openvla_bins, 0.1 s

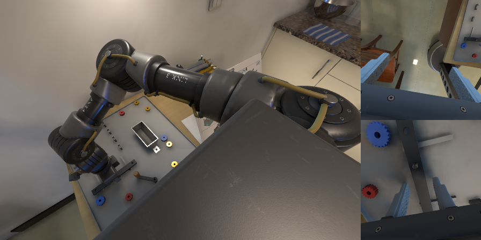R -268 222 621, 0 56 83, -66 -62 41, 43. L -545 208 194, 0 56 83, 85 -44 29, 110. Base. Head -42 56. Camera 673, 0 -56 -83

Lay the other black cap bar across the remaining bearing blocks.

128 128 128 128 128 128 99 128 128 128 128 128 128 255 128 128 128 128 128
